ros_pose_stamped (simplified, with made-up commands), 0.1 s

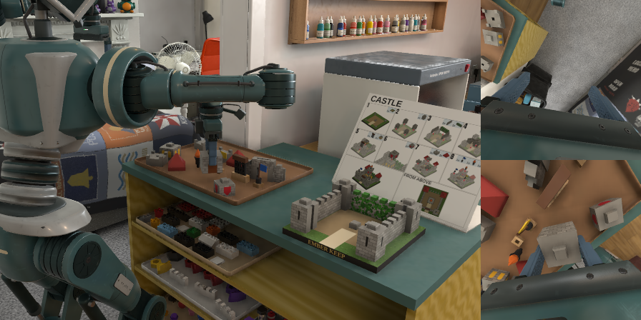R 338 -275 878, 0 0 -100, -83 -56 0, 58. L 478 233 1102, 0 0 -100, 0 100 0, 110. Base. Camera -820 -830 1322, 88 35 -33, 38 -93 2
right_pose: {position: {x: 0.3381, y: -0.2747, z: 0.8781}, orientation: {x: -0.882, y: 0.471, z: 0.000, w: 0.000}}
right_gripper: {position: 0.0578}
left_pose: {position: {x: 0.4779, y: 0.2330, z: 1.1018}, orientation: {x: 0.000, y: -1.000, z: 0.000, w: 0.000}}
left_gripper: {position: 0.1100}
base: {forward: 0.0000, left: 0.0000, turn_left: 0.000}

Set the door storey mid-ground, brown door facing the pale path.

right_pose: {position: {x: 0.3335, y: -0.2896, z: 0.9151}, orientation: {x: -0.876, y: 0.483, z: 0.000, w: 0.000}}
right_gripper: {position: 0.0521}
left_pose: {position: {x: 0.4777, y: 0.2330, z: 1.1018}, orientation: {x: 0.000, y: -1.000, z: 0.000, w: 0.000}}
base: {forward: -0.0002, left: 0.0000, turn_left: 0.000}
